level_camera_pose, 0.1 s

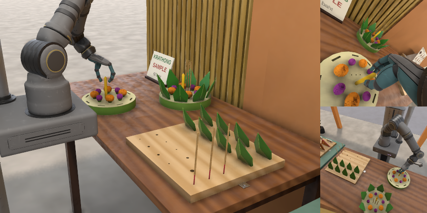R -229 413 1373, 5 100 0, 99 -5 -11, 26, tips 13 20 104, 18 59 105, 4 59 105. Base. Camera 507, 0 36 93, 100 0 0
R443603593505600500599495489026t500500500i500500500m500500500 B500500500

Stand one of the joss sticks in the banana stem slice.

R443600593505600500599495489027t500501501
